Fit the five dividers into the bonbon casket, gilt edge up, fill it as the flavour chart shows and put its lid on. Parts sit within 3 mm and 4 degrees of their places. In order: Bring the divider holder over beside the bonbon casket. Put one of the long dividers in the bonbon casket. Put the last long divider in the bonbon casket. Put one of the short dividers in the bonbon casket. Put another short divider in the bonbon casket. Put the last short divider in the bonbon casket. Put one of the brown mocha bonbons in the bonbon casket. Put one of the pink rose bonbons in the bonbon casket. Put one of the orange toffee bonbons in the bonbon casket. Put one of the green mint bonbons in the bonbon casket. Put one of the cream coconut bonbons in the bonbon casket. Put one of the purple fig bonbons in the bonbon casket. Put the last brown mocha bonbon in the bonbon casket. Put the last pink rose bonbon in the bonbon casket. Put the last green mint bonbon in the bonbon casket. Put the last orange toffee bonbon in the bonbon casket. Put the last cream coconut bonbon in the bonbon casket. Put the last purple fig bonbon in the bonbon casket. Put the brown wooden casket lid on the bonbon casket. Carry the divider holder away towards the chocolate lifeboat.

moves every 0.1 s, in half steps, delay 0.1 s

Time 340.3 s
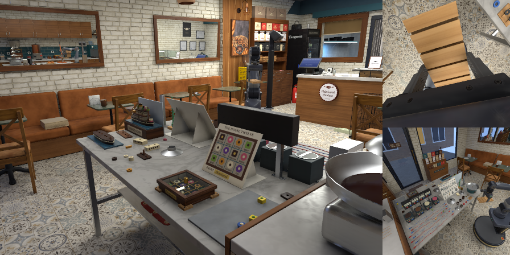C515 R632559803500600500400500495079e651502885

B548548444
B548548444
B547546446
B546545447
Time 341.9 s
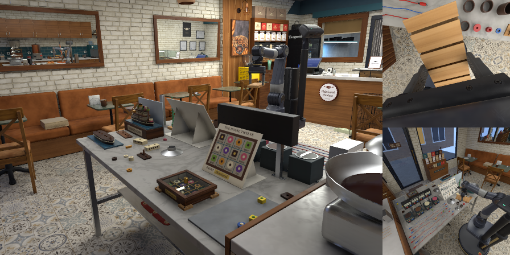C515 R618559735500600500413500550079e679502794

B519520477
B517518480
B515516482
B512513485
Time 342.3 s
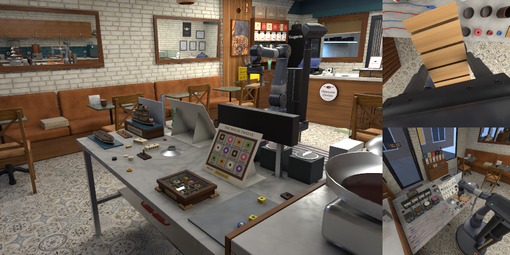C515 R614559727500600500417500556079e679502782

B510511488
B508508490
B506506493
hold
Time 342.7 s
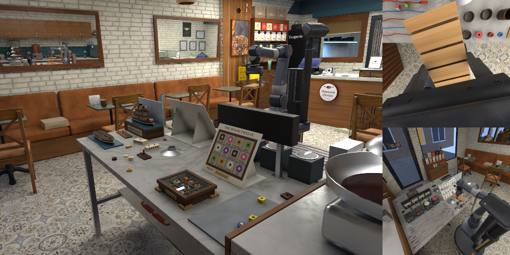C515 R611559723500600501419500559079e678502775

hold
hold
hold
hold
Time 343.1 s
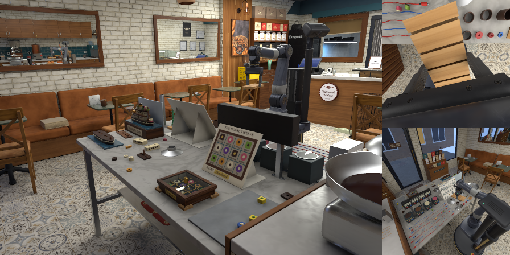C515 R611559722500600500420500560079e678502774

R506506490
R514514476500502500500
R525526454500504500500
R535536437
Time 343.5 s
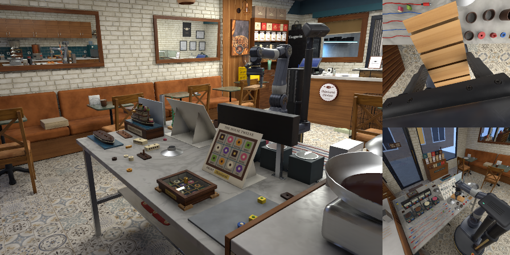C515 R613562719500600501420499561079e677502774

R541544426498504499500
R546546421498506499500
R546546420
R546546420498504499500
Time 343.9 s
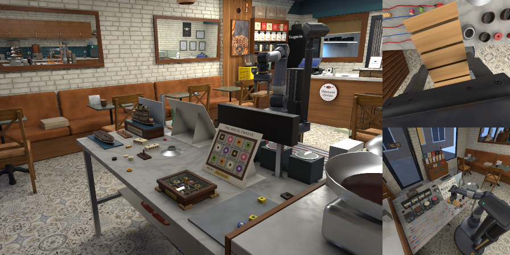C515 R622572702500600501422499563079e672501771

R546546420498504499500
R547548418498504499500
R545546417498506499500
R545546417
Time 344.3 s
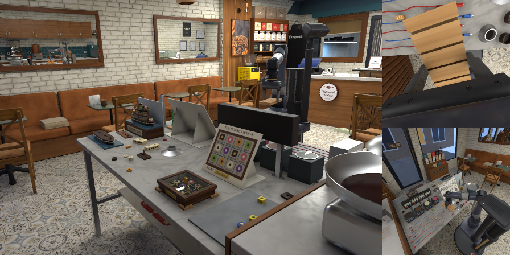C515 R633582684500600501424499565079e667501761

R546546420498504499500
R545546421498506499500
R546546420
R545546417498504499500
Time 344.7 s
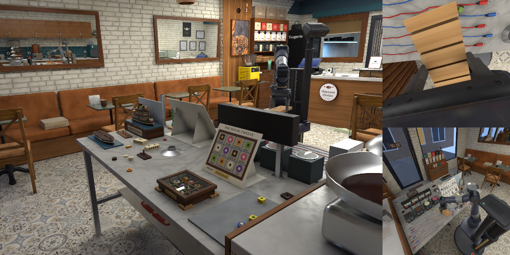C515 R643593667500600500427499568079e664504746

R545546417498504499500
R545546417498504499500
R546546420498506499500
R546546420498506499500
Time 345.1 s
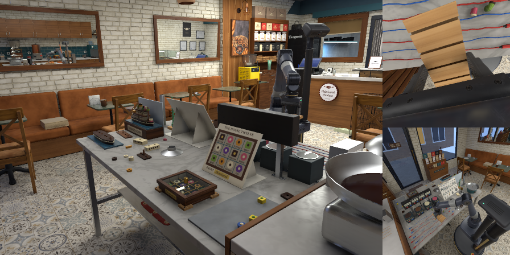C515 R653603649500600500429500570079e664510729

R544544421498504499500
R544546419500504500500
R545550421500504500500
R544556425498504499500
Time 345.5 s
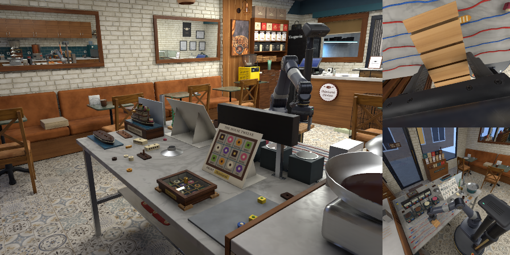C515 R663614631499600501432499573079e667521712

R536566435498504499500
R528574447498504499500
R518578466
R509570484498502499500
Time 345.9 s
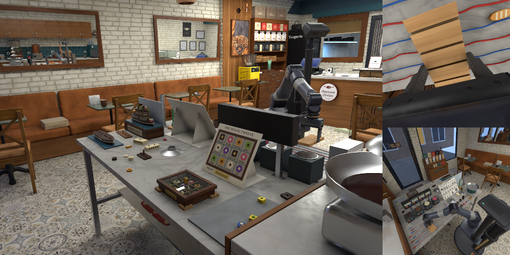C515 R671630618500600500434500575079e670535697

R502550496
R499532502
R498518504
R498510504
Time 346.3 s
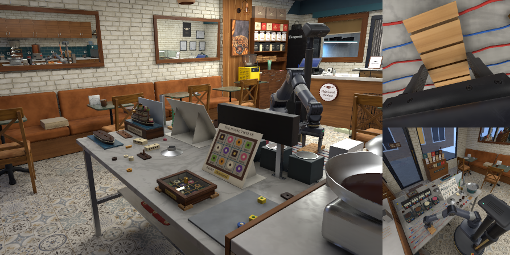C515 R672640617500600500434500575079e671541692

R499508502
R499506502
hold
hold
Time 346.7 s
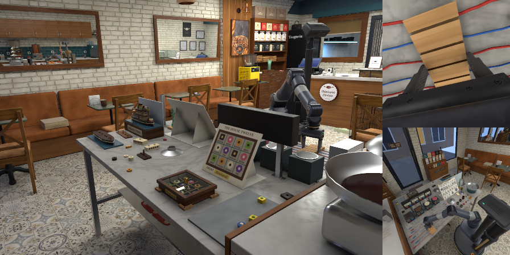C515 R672642617500600500434500575079e671542692

R499504502498500499516
hold
hold
R499498502500500500500
R499490502
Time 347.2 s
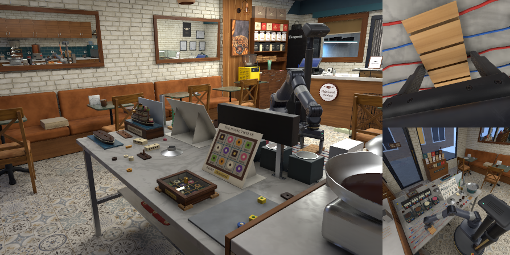C515 R672643617500600500434500575095e671543692

R501478503
R500456504
R500432511
R500416526
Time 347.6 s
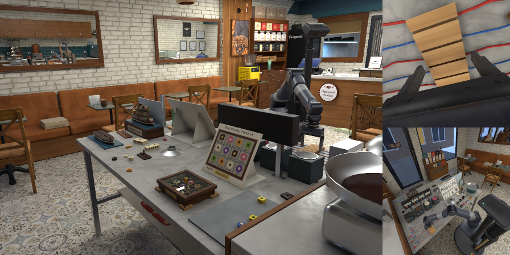C515 R672638617500600500434500575095e671540693

R500412548
R500422556
R499434556
R499452543
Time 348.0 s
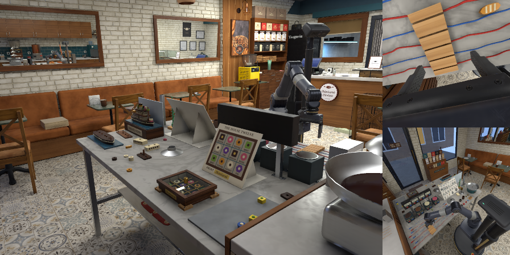C515 R672620625500600499434500575095e671528704

R499468530
R499482517
hold
hold
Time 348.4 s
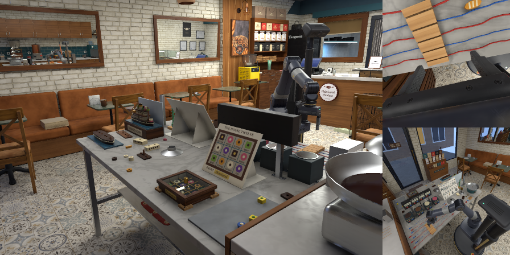C515 R671613632500600500434500575095e671521711

hold
hold
hold
hold
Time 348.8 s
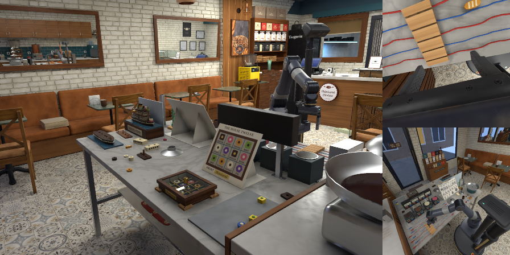C515 R671613632500600500434500575095e671521711

hold
hold
hold
hold
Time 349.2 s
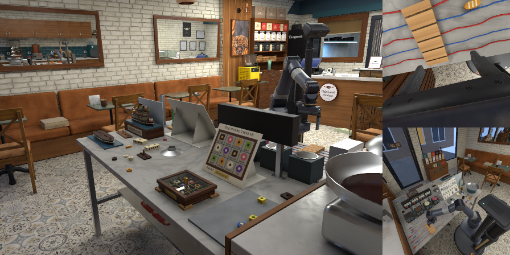C515 R671613632500600500434500575095e670521711

done
